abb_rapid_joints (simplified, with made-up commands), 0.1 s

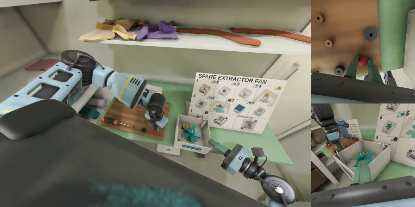R joints 3 24 -6 123 -101 53 -54, 388 -125 950, 47 84 -25, 87 -49 0, 0. L joints 104 34 -118 113 -100 65 -112, 379 149 884, -2 0 -100, -22 -97 1, 25. Torso joints 496. Base. Camera 113 32 1419, 61 27 -74, 41 -91 0
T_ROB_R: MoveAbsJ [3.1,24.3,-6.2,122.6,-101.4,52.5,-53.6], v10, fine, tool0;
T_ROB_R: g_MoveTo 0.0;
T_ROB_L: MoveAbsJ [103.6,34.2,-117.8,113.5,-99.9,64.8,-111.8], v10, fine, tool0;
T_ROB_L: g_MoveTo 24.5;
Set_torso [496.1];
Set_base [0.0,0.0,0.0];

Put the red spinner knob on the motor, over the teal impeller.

T_ROB_R: MoveAbsJ [3.2,24.4,-6.4,122.4,-101.9,52.8,-53.2], v40, fine, tool0;
T_ROB_L: MoveAbsJ [103.6,34.2,-117.8,113.4,-99.9,64.8,-111.8], v10, fine, tool0;
T_ROB_L: g_MoveTo 0.3;
Set_base [0.2,0.0,0.0];
